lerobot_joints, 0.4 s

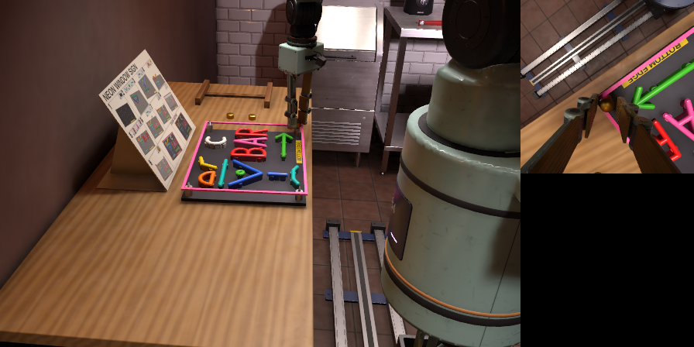R joints 68 60 99 0 21 155, 324 -739 70, 0 0 -100, 67 74 0, 35. Torso joints 319. Base. Camera 330 779 694, 6 -87 -48, -100 -8 2
{"j1.pos": 68.2, "j2.pos": 60.1, "j3.pos": 99.0, "j4.pos": -0.5, "j5.pos": 20.8, "j6.pos": 154.5, "grip.pos": 20, "t1.pos": 318.9, "forward.pos": 0.0, "left.pos": 0.0, "turn_left.pos": 0.0}

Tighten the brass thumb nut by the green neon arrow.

{"j1.pos": 68.2, "j2.pos": 60.1, "j3.pos": 99.1, "j4.pos": -0.5, "j5.pos": 20.7, "j6.pos": 116.5, "grip.pos": 20, "t1.pos": 318.9, "forward.pos": 0.0, "left.pos": 0.0, "turn_left.pos": 0.0}
